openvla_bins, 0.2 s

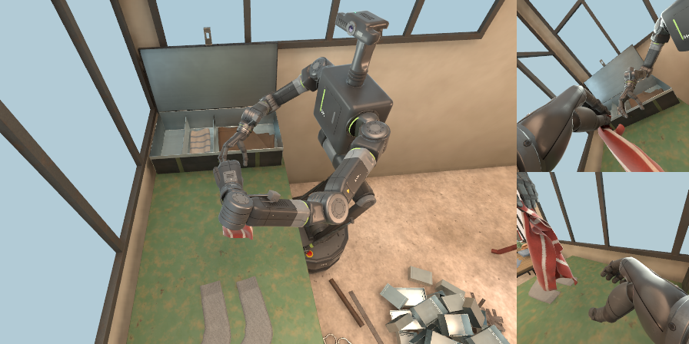R -95 -32 1142, 13 99 3, -92 13 -38, 68, tips 15 5 124, 21 88 125, 4 88 125, -13 89 122, -27 88 109. L -77 15 860, -10 14 98, 18 98 -12, 0, tips 16 -43 126, 23 -55 127, 4 -51 127, -12 -47 122, -27 -49 109. Base. Camera 1933, 0 -64 -77

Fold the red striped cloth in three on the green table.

128 128 128 128 128 128 181 128 128 128 128 128 128 128 128 128 128 128 128 128 128 128 128 128 128 128 128 128 2 128 128 128 128 128 128 128 128 128 128 128 128 128 128 128 128 128 128
